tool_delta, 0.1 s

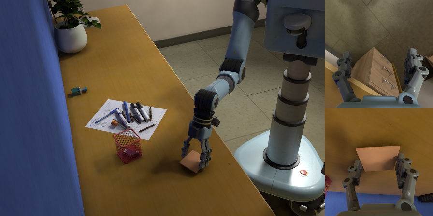R 51 888 860, -21 93 -30, 75 -4 -66, 71. L 502 832 697, 2 100 4, 89 0 -46, 104. Camera 914, -4 60 80, 100 7 0

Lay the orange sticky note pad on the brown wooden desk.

R503500512500500500490 L500500500
